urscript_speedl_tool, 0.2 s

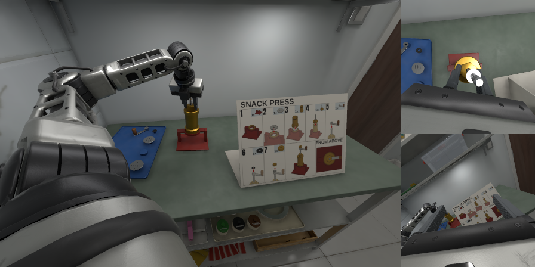R 361 14 54, 5 7 100, 95 31 -7, 110. L -40 253 546, 9 91 39, 98 0 -22, 32. Base. Head 50 36. Camera 1232, 0 59 81, 100 0 0

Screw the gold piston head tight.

speedl(in_tool([0.000, 0.000, 0.000, 0.00, 0.00, 0.00]), a=5) # right
rq_move(0) # right
speedl(in_tool([0.000, -0.001, 0.000, -0.08, 0.01, 0.19]), a=5) # left
rq_move(189) # left
set_base([0.000, 0.000, 0.00])
set_head([0.00, 0.00])
